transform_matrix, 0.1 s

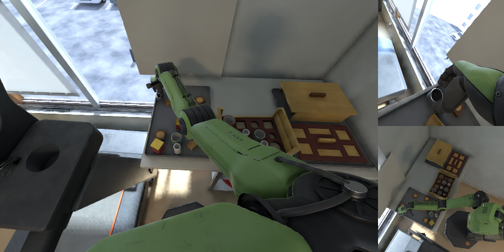R 731 -19 54, -1 0 -100, 96 29 -1, 46, tips 15 17 124, 24 77 125, 6 77 125, -10 40 66. Base. Camera 117 -18 650, 52 -14 -84, -26 -97 0
matrix: -0.290 0.957 -0.007 0.731 0.957 0.290 -0.002 -0.019 0.000 -0.007 -1.000 0.054; gripper: 0.046; thumb: 0.015 0.017 0.124; index: 0.024 0.077 0.125; middle: 0.006 0.077 0.125; ring: -0.010 0.040 0.066
base: 0.000 0.000 0.000

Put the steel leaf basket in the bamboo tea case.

matrix: -0.282 0.959 -0.005 0.732 0.959 0.282 -0.001 -0.020 0.000 -0.005 -1.000 0.042; gripper: 0.040; thumb: 0.015 0.021 0.124; index: 0.024 0.074 0.125; middle: 0.006 0.074 0.125; ring: -0.010 0.041 0.065
